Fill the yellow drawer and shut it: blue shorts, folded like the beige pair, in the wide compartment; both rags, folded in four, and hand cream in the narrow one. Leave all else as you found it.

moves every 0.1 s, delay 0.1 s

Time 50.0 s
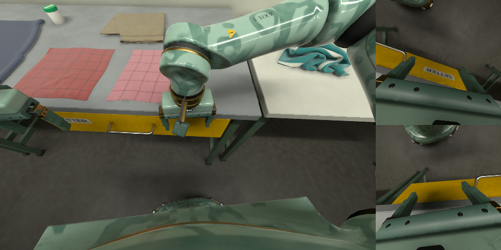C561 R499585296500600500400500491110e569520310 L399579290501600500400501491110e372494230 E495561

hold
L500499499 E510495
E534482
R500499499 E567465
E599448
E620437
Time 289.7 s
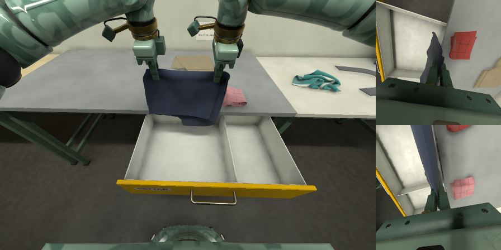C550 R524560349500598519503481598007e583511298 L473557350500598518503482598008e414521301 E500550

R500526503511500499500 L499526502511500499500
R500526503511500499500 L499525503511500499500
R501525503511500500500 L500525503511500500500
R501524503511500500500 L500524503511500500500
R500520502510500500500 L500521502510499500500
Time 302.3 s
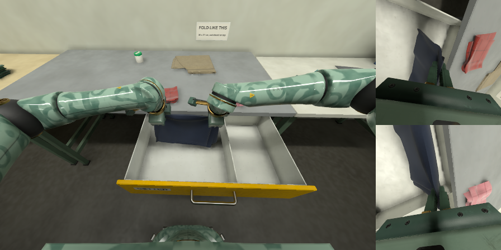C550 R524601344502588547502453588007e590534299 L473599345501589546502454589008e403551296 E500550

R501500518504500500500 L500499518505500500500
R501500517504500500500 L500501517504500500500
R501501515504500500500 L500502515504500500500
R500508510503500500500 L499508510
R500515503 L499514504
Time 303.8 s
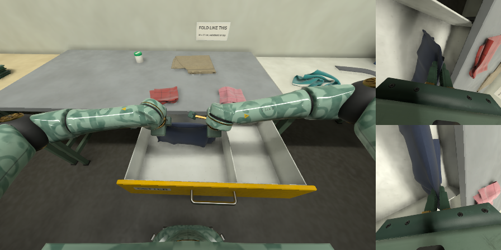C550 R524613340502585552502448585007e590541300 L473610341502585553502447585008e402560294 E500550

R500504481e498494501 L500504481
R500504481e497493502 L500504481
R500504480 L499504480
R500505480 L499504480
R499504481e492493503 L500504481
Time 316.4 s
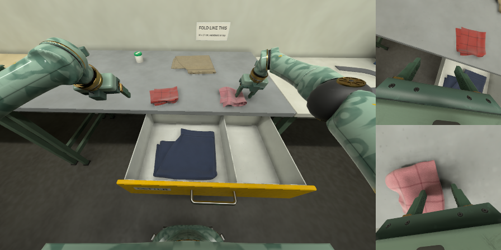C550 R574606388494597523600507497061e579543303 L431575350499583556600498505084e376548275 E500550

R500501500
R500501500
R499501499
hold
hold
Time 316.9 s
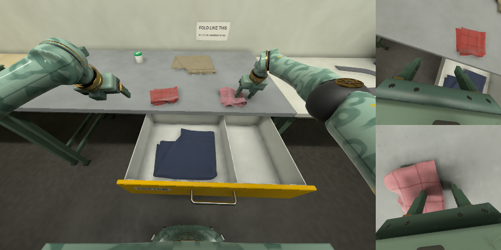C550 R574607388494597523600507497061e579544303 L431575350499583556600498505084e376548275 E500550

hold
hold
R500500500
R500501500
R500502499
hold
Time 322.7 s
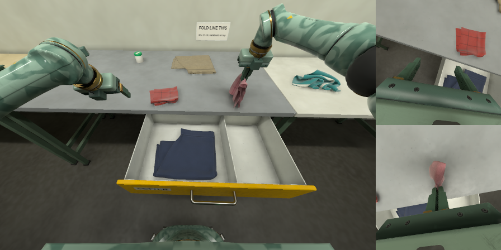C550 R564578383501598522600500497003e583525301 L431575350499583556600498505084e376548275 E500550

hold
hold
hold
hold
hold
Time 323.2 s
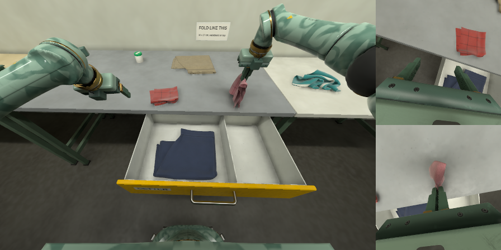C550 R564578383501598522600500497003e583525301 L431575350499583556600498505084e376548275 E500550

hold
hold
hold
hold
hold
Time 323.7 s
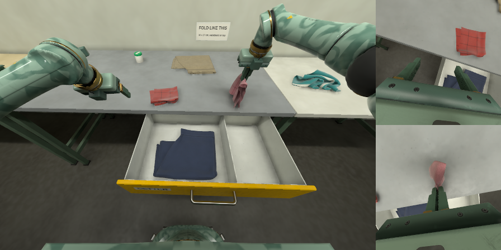C550 R564578383501598522600500497003e583525301 L431575350499583556600498505084e376548275 E500550

hold
hold
hold
R501496493500506500500
R501493487500512500500
R502492485500514500500
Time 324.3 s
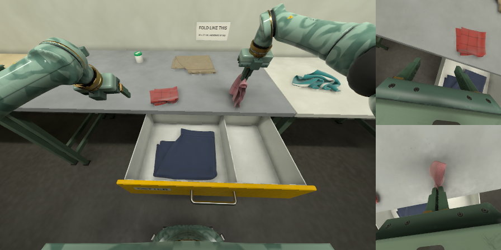C550 R564578382502598522600500493003e585524301 L431575350499583556600498505084e376548275 E500550

R501492484500514500500
R501492484500515500500
R501493485500515500500
R501492485500514500500
R501493484500514500500
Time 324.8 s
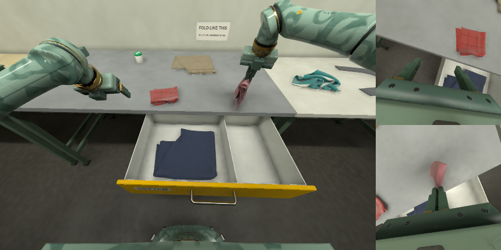C550 R565574374508597522594500466003e592520297 L431575350499583556600498505084e376548275 E500550

R502496484500515500500
R503501484501515500500
R503503485501514501500
R503502485501514501500
R502501484502514501500
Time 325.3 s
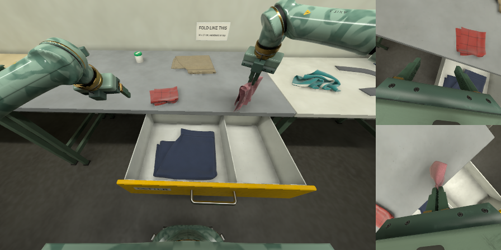C550 R566573366513597521582502442003e597518293 L431575350499583556600498505084e376548275 E500550

R502502484502514500500
R503503484502514500500
R503503484502514501500
R502502484502514501500
R502502484501514501500
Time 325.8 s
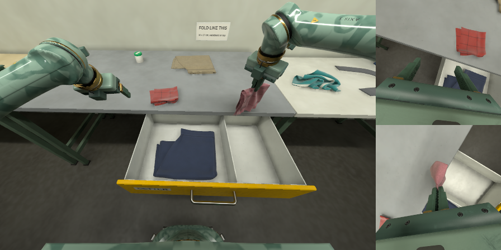C550 R567575357517596521563506423003e603518290 L431575350499583556600498505084e376548275 E500550

R503502484501514501500
R503504485502514501500
R502509489503514502500
R501515493505513503500
R501517495506511504500
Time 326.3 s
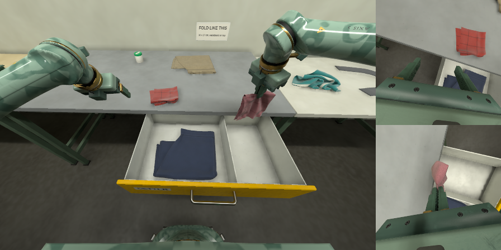C550 R568577350521596520540511409003e607520287 L431575350499583556600498505084e376548275 E500550

R502518495506511505500
R502518495506512505500
R502518495506512504500
R501517495506512504500
R502517495506512504500
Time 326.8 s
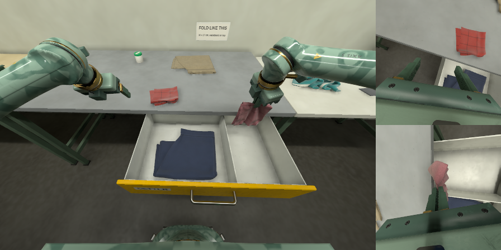C550 R569587347518595527518524405003e612527284 L431575350499583556600498505084e376548275 E500550

R502517495506511504500
R502518496506511504500
R501519500507507503500
R500519505507502501500
R500519507507500500500
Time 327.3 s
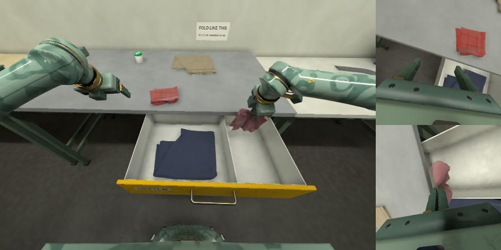C550 R570597346518592535498536407003e615535282 L431575350499583556600498505084e376548275 E500550

R500519508507500500500
R500519507507500500500
R500519507507500500500
R500519508507500500500e497511502
R500517507506500500500e497508502
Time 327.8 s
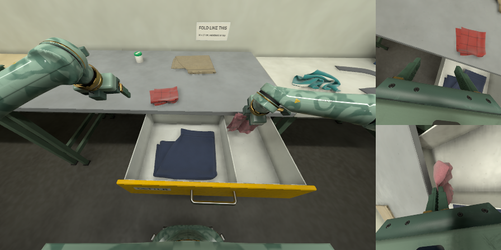C550 R570608350518587546498547412003e615542282 L431575350499583556600498505084e376548275 E500550

R500510504
R500503501502500500500
hold
hold
hold
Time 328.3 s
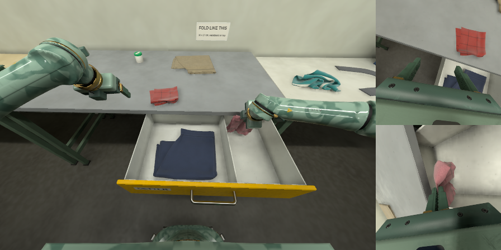C550 R570613352518584551498552415003e614545283 L431575350499583556600498505084e376548275 E500550

hold
hold
hold
hold
hold
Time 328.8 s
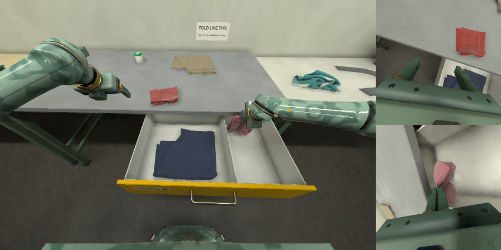C550 R570613352518584551498552415003e614545283 L431575350499583556600498505084e376548275 E500550

hold
hold
hold
hold
hold
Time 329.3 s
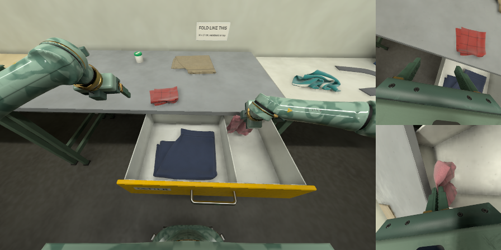C550 R570613352518584551498552415003e614545283 L431575350499583556600498505084e376548275 E500550

hold
hold
hold
hold
hold
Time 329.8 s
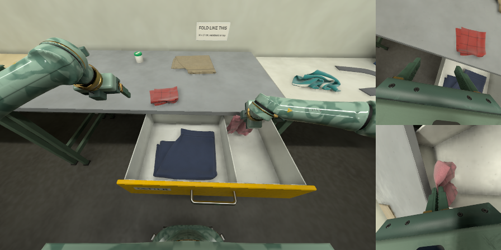C550 R570613352518584551498552415003e614545283 L431575350499583556600498505084e376548275 E500550

R501504503
R501510506501500500500
R500512508502500500500
R500511506
R500510498500500500500
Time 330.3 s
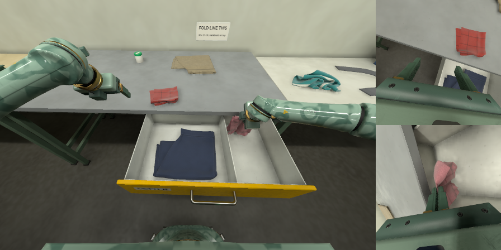C550 R570617354518584552498553415003e613547283 L431575350499583556600498505084e376548275 E500550

R500508491499500500500
R500508487498500500500
R500509487497500500500
R500510485497500500500
R500510483497500500500
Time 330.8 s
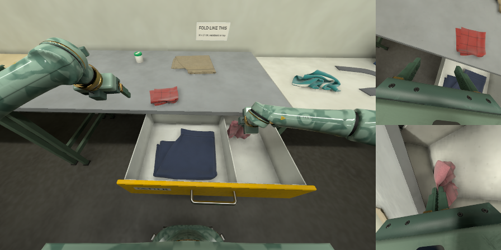C550 R570622350518585550498551414003e613549283 L431575350499583556600498505084e376548275 E500550

R500510482497500500500
R500510483496500500500
R499511485
R499512487498500500500
R500512487e501503499
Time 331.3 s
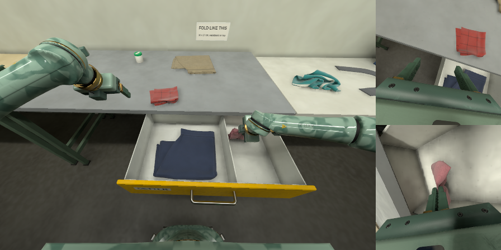C550 R570628342518588545498546411003e615552281 L431575350499583556600498505084e376548275 E500550

R500512488499500500500e501502499
R500512488499500500500e500501500
R500512488498501500500e498498502
R500512489e498497503
R499512490499500500500e497497504
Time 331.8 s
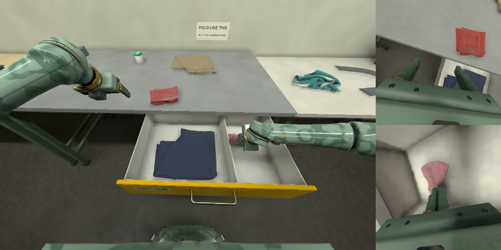C550 R570635335519589542498543410003e615552280 L431574350499583556600498505084e376548275 E500550

R499512490499500500500e497498504
R500511491498500500500e497497504
R500511491e497497504
R500510492499500500500e495498505
R500506495e497498503
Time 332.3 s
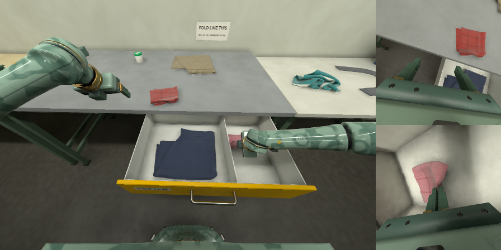C550 R569642330519590540498541409003e613551283 L431574350499583556600498505084e376548275 E500550

hold
hold
hold
R499502496499500501500
R499505493
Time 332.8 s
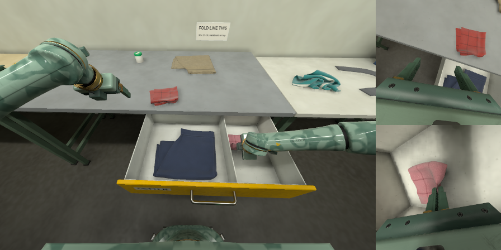C550 R569644329519590540498541409003e612551284 L431575350499583556600498505084e376548275 E500550

R499506492499500501500e499501501
R499506492498500500517e498499503
R499504494498500500500e499501501
R500502494497500500523e502504497
R500500493497500500500e503504496
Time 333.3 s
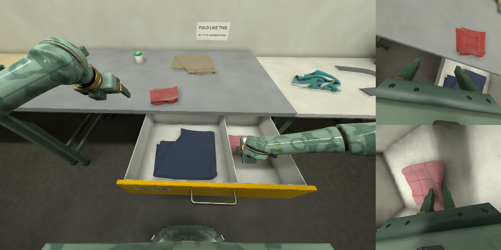C550 R569647325518591537497538407034e612551284 L431574350499583556600498505084e376548275 E500550

R500498493498500500510e504502496
R500496492497500500500
R500495492496500500500
R500494493496500500500
R500493494497500500500
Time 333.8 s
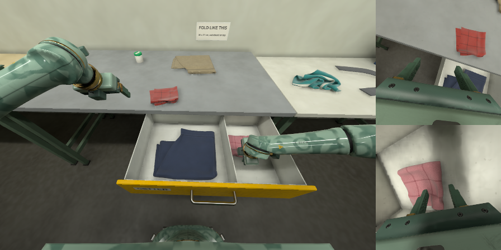C550 R569645321518593531497532405050e614552282 L431574350499583556600498505084e376548275 E500550

R499492494497500500500
R500491495496500500500
R501484498494500500500
R500477501493500500500
R499475502492500501500
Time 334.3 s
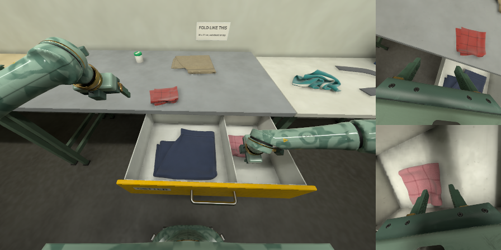C550 R569639319517596523497524403050e615548281 L431574350499583556600498505084e376548275 E500550

R500474503491500501500
R500470505493500500500e499479503
R500467506495500500500
R500466506495500500500
R501465507495500500500
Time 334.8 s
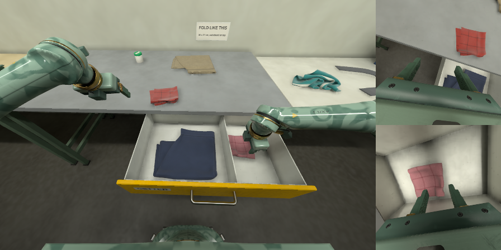C550 R569623321516598511497511401050e615538282 L431574350499583556600498505084e376548275 E500550

R500465508495500500500
R500468507496500500500
R500480503
hold
hold
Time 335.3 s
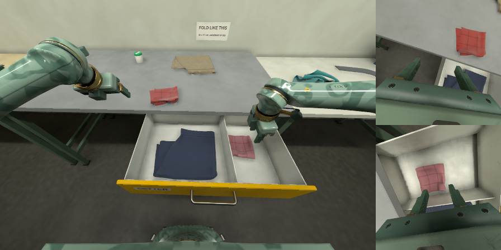C550 R569608325516599504497505400050e615530282 L431574350499583556600498505084e376548275 E500550

R500500500
hold
hold
R500492501499493500500
R500484502498486500504
R500481502498483500500
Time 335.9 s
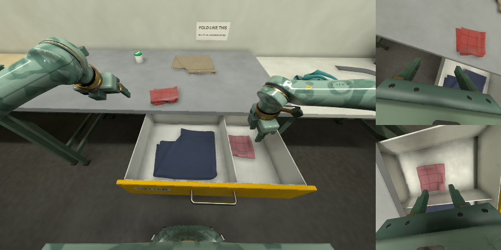C550 R569606325516599505505504400050e615529282 L431574350499583556600498505084e376548275 E500550

R500481502499482500506
R500481502499482500500e502486495
R500482502498483500500e501487496
R499482501498483500500e499487497
R500481502498483500504e501490496
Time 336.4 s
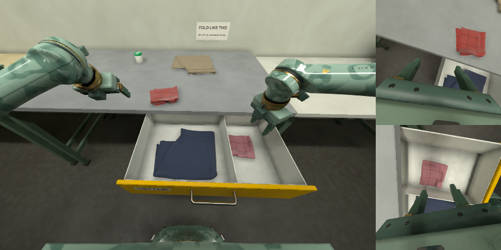C550 R569596326514599506537501407056e616522280 L431574350499583556600498505084e376548275 E500550

R500481502499483500500e501490496
R500483502499483500500
R499487503498482500500
R498493505498482500500
R498495506498482500500
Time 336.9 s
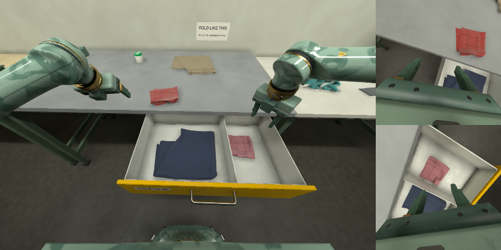C550 R568588328511599507566498425060e616517278 L431575350499583556600498505084e376548275 E500550

R498495506498482501503
R498495505499481501500
R498495505499481500500
R498496505498482500500
R497496505498482500500
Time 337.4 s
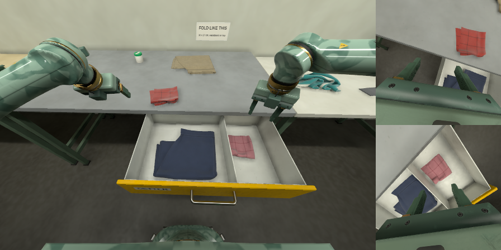C550 R567585332508599507588497453063e615516279 L431575350499583556600498505084e376548275 E500550

R498496505499482500500
R498495505499482501503
R498495505499482501500
R498495506498482500500
R498495505498481500500
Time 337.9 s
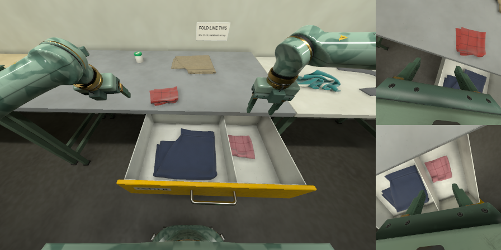C550 R566583335504600506599497485066e613515280 L431575350499583556600498505084e376548275 E500550

R498495505499482500500
R498496505499482500500
R498496505498482501503
R498495505498482501500
R498495505499481500500
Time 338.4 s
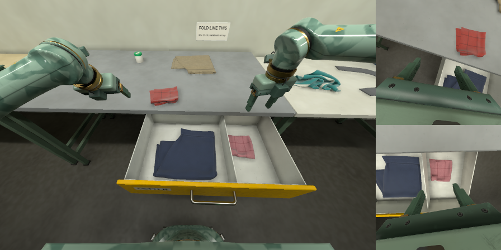C550 R565581338502600504598498520069e611514282 L431575350499583556600498505084e376548275 E500550

R498495505499481500500
R498495505498482500500
R499495505498482500500e493493503
R499496504499483501500
R499497502500489501500
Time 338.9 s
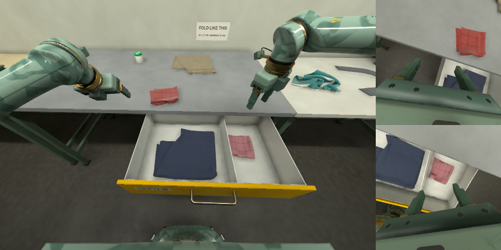C550 R564579341501600501585499553069e608512284 L431575350499583556600498505084e376548275 E500550

R500499501500497500500
R500500500
hold
hold
B500503499
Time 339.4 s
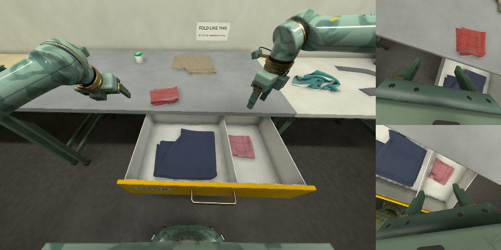C550 R564579342500600501581499558069e607512284 L431575350499583556600498505084e376548275 E500550

B500510497
B499517495
B499524493
B499531491
B499537489
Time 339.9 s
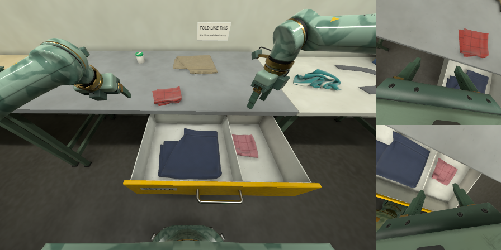C550 R564579342500600501582500558069e608512285 L431575350499583556600498505084e378548275 E500550

B499542488
B499547486
B498552484
B498556484
B499559483
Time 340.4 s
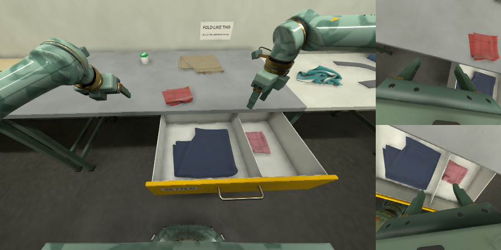C550 R564579342500600501582500558069e609512285 L431575350499583556600498505084e379548274 E500550

R499499500 B499561482
B498562482
B498562482
B498562482
B499561482
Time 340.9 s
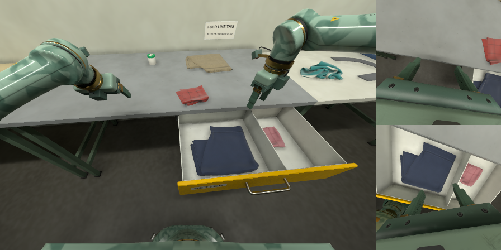C550 R564579342500600501582499558069e610512285 L431575350499583556600498505084e379548275 E500550

B499559483
B498556484
B498552484
B499547486
B499542488
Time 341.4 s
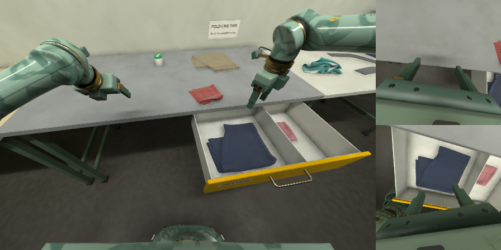C550 R564579342500600501582499558069e609512285 L431575350499583556600498505084e379548275 E500550

B499536489
B499530491
B499524493
B500517495
B500510497
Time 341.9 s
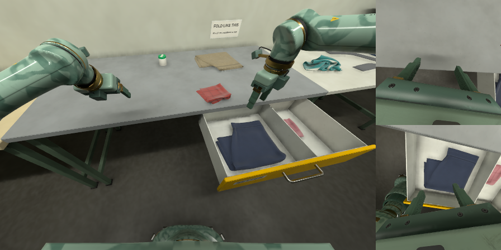C550 R564579342500600501582499558069e608511285 L431575350499583556600498505084e377548275 E500550

hold
B501501500
B503502499
B505504497
B507505496
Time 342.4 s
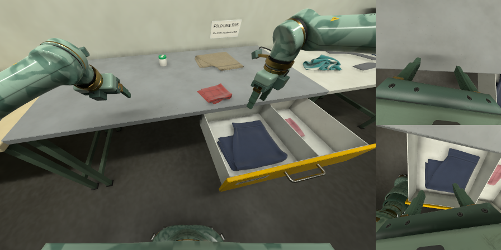C550 R564579342500600501582499558069e607511284 L431575350499583556600498505084e376548275 E500550

B509506495
B510508494
B512510493
B514511492
B515512491
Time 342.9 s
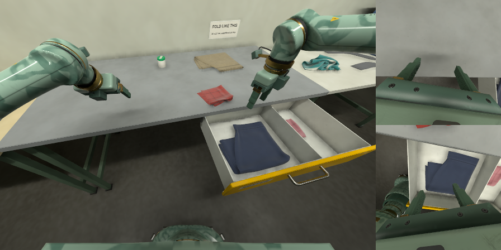C550 R564579342500600501582499558069e607512284 L431575350499583556600498505084e377548274 E500550

B517513491
B518514490
B519515489
B520516488
B522516488
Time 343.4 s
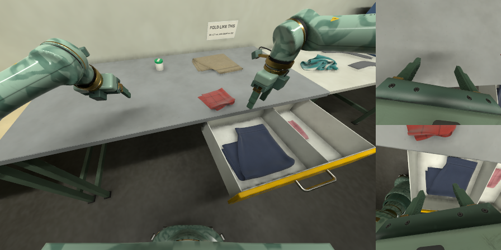C550 R564579342500600501582499558069e607512284 L431575350499583556600498505084e377548274 E500550

B523517487
B523518487
B523518487
B524519486
B525519486
